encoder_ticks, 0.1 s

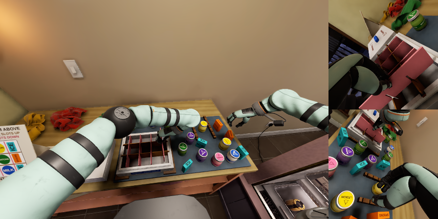R joints 25 89 -31 95 142 -71 -44, 414 -408 201, 0 0 -100, 42 91 0, 16, tips 13 25 104, 17 54 105, 4 54 105. L joints 94 -5 -100 55 151 -142 -137, 400 -35 130, -7 13 -99, 4 -99 -14, 0, tips 13 -35 103, 18 -44 105, 6 -45 104. Torso joints 331. Base. Camera 101 -12 646, 72 -8 -69, -10 -99 0
2335,3060,1696,3134,3661,1245,1549,16,13,25,104,17,54,105,4,54,105,3113,1989,913,2670,3764,430,491,0,13,-35,103,18,-44,105,6,-45,104,331,0,0,2048

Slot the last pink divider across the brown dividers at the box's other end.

2336,3059,1695,3133,3661,1244,1549,17,13,25,104,18,54,105,4,54,105,3107,1986,914,2664,3752,432,489,0,19,-69,81,15,-19,90,4,-33,97,331,0,0,2048
